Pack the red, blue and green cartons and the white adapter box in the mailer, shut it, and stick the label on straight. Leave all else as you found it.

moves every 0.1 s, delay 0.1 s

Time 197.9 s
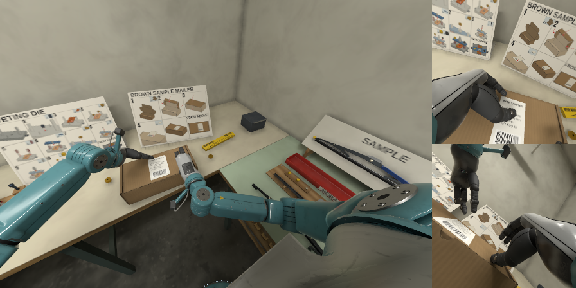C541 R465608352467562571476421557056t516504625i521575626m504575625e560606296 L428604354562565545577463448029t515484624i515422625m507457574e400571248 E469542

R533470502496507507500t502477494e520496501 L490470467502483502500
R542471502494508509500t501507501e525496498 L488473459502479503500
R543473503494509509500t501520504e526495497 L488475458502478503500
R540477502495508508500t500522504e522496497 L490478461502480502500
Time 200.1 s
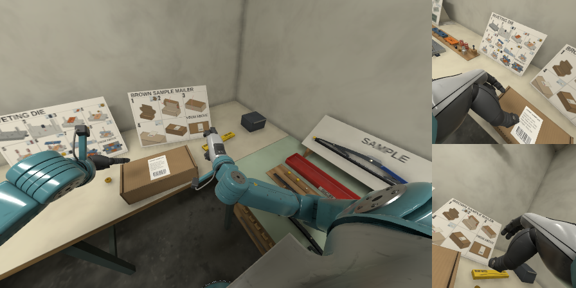C541 R491590353468564569502427568060t516509624i521584626m504584625e575603295 L420586329532564570594469486039t515490624i515416625m507457574e390570235 E469542

hold
hold
hold
hold
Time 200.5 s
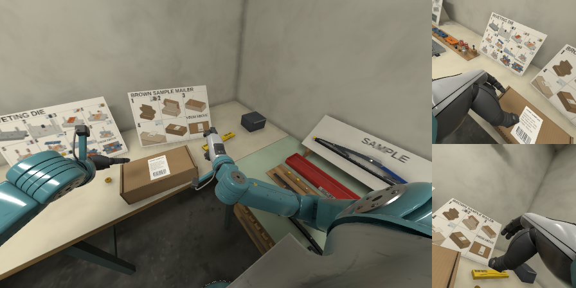C541 R491590353468564569502427568060t516509624i521584626m504584625e575603295 L420586329532564570594469486039t515490624i515416625m507457574e390570235 E469542

done
